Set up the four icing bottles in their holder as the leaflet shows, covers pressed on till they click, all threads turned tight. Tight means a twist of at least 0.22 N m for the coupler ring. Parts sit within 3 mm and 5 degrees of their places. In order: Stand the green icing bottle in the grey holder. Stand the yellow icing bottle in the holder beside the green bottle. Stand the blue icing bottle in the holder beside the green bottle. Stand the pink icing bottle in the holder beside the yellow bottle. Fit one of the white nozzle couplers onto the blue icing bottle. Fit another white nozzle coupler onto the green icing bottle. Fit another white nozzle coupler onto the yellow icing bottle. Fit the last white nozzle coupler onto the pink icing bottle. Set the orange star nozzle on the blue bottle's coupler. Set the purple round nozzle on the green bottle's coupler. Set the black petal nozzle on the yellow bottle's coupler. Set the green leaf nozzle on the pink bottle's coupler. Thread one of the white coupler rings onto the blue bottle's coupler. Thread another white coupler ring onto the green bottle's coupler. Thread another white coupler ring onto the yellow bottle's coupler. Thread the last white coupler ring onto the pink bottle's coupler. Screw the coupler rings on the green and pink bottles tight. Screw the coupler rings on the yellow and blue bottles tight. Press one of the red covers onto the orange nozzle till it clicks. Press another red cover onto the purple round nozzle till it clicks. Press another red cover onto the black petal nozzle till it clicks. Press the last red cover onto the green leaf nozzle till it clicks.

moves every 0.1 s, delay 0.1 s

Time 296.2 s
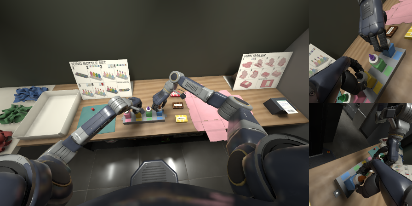C554 R507646349500600500407500462027t513527624i524568625m506568625r490540562l479539556e585590309 L470645346499600500456499410027t517474624i523432625m506432625r490460563l479460557e400609272

R500499499500530500500t506524493i498487497m500488496r500500497l500500498 L500499499500530500500r500500497l500500498
R500499499500521501500t507522493i498488497m500489496l500500498 L500499499500521499500t498479494i499511498l500500498
R500499499500514501500t508520495i498490498m500490497r500501497l500501498e508501492 L501499499500514499500t497477493i499512497m500512496r500500497l500500498
R500499499500512500500t509518495m500491497l500501498 L501499498500512500500t497474491i499513496l500499498
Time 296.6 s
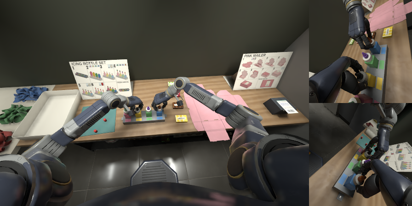C554 R507646349500600500400500496026t510527624i525567625m506567625r491540559l479540553e591594302 L470646346500600500428500430027t519474624i523432625m506433625r491460560l479460554e395602275

R500499500500512500500t510516496i498492498m500492497 L501499498500512500500i499513496m500512496r500499497l500499498
R500499499500512500500t511514497i498493498m500493498r499501499l500501499 L500499499500511500500t496475492i499512497l500499498
R500499499501512500500t511513497m500494498l500501499 L500499499500512500500t495476492i499511497m500511496l500499498e497492508
R500499499501512500500i497493498m500495498r499501499 L500499498500512500500t494477492m500510496r499499499
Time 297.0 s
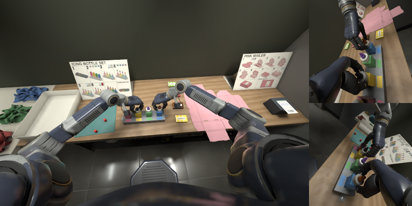C554 R507646349500600500401500513027t511526624i525568625m506567625r490541557l478541552e593595299 L470646346499600500417500444027t519475624i524433625m506434625r491459557l478459552e394599278

R500500499500512500500t511513497r500501499l500501499 L501499498500512500500t494478493i499510497
R500500499500512500500 L501499498500512500500t493480494m501509497r499499499
R500499498500495500500m500496499r500501499 L500499499500496500500r500499499
Rm500499500 Lt492480494
